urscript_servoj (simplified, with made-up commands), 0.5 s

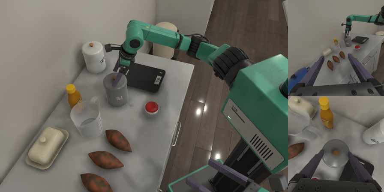R joints -31 56 56 99 -119 87 2, 373 -524 167, 38 -17 -91, -40 -92 0, 80. L joints 12 42 10 133 -80 75 -44, 348 52 371, 31 -89 -33, -93 -22 -29, 80. Torso joints 866. Camera 559 168 920, -27 -56 -79, -90 43 0
right: servoj([-0.5329, 0.9693, 0.9696, 1.7208, -2.0794, 1.5181, 0.0376])
right: rq_move(0)
left: servoj([0.2080, 0.7362, 0.1730, 2.3240, -1.3894, 1.3023, -0.7690])
left: rq_move(0)
set_torso([0.866])

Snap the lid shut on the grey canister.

right: servoj([-0.5132, 1.0373, 1.1077, 1.7814, -2.0246, 1.7058, 0.0795])
left: servoj([0.2061, 0.7358, 0.1753, 2.3250, -1.3886, 1.3030, -0.7695])
